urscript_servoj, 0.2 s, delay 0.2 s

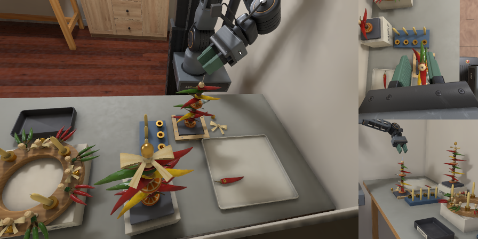R joints -6 -2 108 -47 74 -82, 445 -94 1121, 14 -69 -71, -98 -20 0, 31. Torso joints 440. Base. Camera 854 -262 1392, -59 18 -78, 13 98 13
servoj([-0.0978, -0.0284, 1.8933, -0.8142, 1.2907, -1.4255])
rq_move(170)
set_torso([0.440])
set_base([0.000, 0.000, 0.0000])

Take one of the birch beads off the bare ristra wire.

servoj([-0.0989, -0.0206, 1.9189, -0.8231, 1.2693, -1.3967])
set_base([0.000, 0.000, 0.0002])
